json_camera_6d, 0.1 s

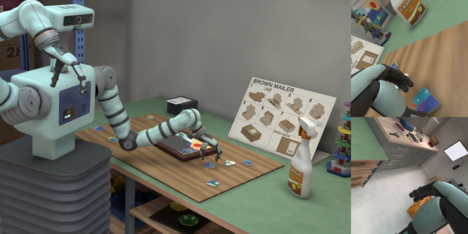R -283 -80 1254, -5 95 32, 90 18 -40, 81, tips 13 -10 103, 18 89 104, 3 90 105. L 149 179 2073, -5 95 32, -100 -4 -2, 48, tips 12 -9 105, 18 -70 105, 3 -70 105. Base. Camera 874, 5 -95 -32
{"right": {"position": [-0.283, -0.080, 1.254], "rotation": [0.440, -0.267, 0.858, 0.897, 0.179, -0.404], "gripper": 0.081, "thumb": [0.013, -0.010, 0.103], "index": [0.018, 0.089, 0.104], "middle": [0.003, 0.090, 0.105]}, "left": {"position": [0.149, 0.179, 2.073], "rotation": [0.009, 0.322, -0.947, -0.999, -0.045, -0.024], "gripper": 0.048, "thumb": [0.012, -0.009, 0.105], "index": [0.018, -0.070, 0.105], "middle": [0.003, -0.070, 0.105]}, "base": [0.000, 0.000, 0.000]}

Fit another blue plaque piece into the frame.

{"right": {"position": [-0.283, -0.080, 1.254], "rotation": [0.440, -0.266, 0.858, 0.897, 0.179, -0.404], "gripper": 0.081, "thumb": [0.013, -0.010, 0.103], "index": [0.018, 0.089, 0.104], "middle": [0.003, 0.090, 0.105]}, "left": {"position": [0.150, 0.186, 2.075], "rotation": [0.009, 0.323, -0.947, -0.999, -0.045, -0.024], "gripper": 0.048, "thumb": [0.013, -0.009, 0.105], "index": [0.018, -0.070, 0.105], "middle": [0.003, -0.070, 0.105]}, "base": [0.000, 0.000, 0.000]}
